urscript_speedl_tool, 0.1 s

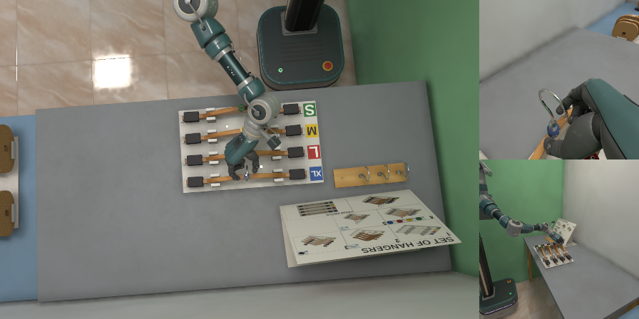R 12 1207 121, 22 82 -52, -92 0 -40, 24, tips 15 20 124, 15 74 126, 7 44 74, -10 40 66, -21 40 59. Base. Camera 2119, 0 99 13, 100 1 0

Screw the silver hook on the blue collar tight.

speedl(in_tool([-0.002, -0.001, -0.102, 0.07, -0.33, -0.06]), a=5)
rq_move(191)
set_thumb([0.000, 0.000, 0.000])
set_index([0.000, 0.000, 0.000])
set_middle([0.000, 0.000, 0.000])
set_ring([0.000, 0.000, 0.000])
set_little([0.000, 0.000, 0.000])
set_base([0.000, 0.000, 0.00])
